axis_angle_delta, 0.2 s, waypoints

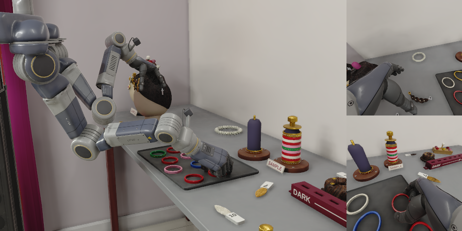R 593 -265 778, 30 48 -83, 85 -52 0, 38, tips 16 8 125, 15 79 126, 6 43 74, -9 41 66, -21 39 60. L 474 221 982, 16 -30 -94, -88 -48 0, 96, tips 15 12 123, 21 -106 124, 4 -106 125, -13 -107 122, -28 -104 102. Base. Camera 228 -1309 1209, 21 95 -22, 98 -22 -3

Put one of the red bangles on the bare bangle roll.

right position: 0.0 0.1 -0.2; rotation: -0.38 0.84 0.39 0.2; gripper: 2.3; thumb: -0.1 0.4 0.0; index: 0.0 -0.4 0.0; middle: 0.0 0.0 -0.3; ring: -0.1 0.0 -0.3; little: 0.0 0.0 -0.3
left position: 0.0 0.0 0.0
base: 0.0 0.0 0.0
